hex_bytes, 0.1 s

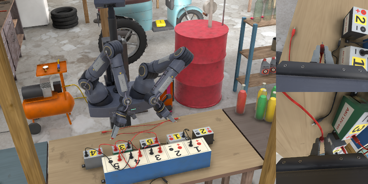R -210 1194 1444, -37 80 -47, 45 -29 -84, 11. L 152 1171 1547, 57 81 13, 32 -7 -95, 11. Base. Camera 1282, -3 53 85, 100 5 0

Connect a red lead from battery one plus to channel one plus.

87787278E8118618C9FFF85087E7997F87667C8FFB800800800
